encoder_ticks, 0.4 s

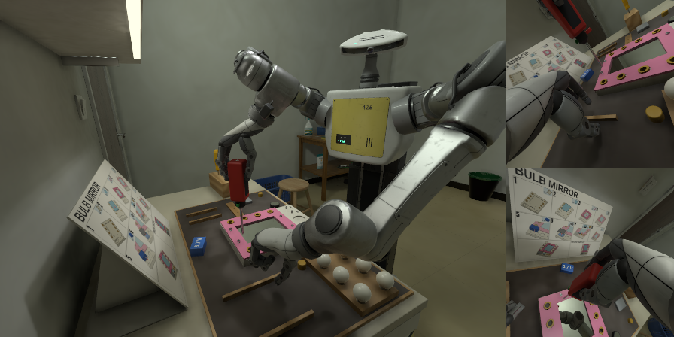R joints 113 27 -101 67 -90 93 -64, 684 -20 239, 1 1 -100, 52 -85 -1, 36, tips 14 25 134, 25 77 136, 7 78 135, -12 75 131. L joints 95 47 -134 83 41 31 50, 714 120 49, 7 -25 -97, -27 93 -26, 27, tips 14 -21 134, 16 -81 135, 7 -47 80, -11 -43 71. Torso joints 685. Base. Camera 1000 444 426, -59 -75 -29, -77 63 -5
3338,2351,894,2808,1024,3110,1325,36,14,25,134,25,77,136,7,78,135,-12,75,131,3126,2578,523,2992,2518,2400,2617,27,14,-21,134,16,-81,135,7,-47,80,-11,-43,71,685,0,0,2048

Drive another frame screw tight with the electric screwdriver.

3328,2344,890,2783,1014,3099,1312,21,18,67,117,22,51,127,6,64,131,-11,69,130,3126,2578,523,2992,2518,2400,2617,27,13,-21,134,16,-82,135,6,-47,80,-11,-43,72,685,0,0,2048
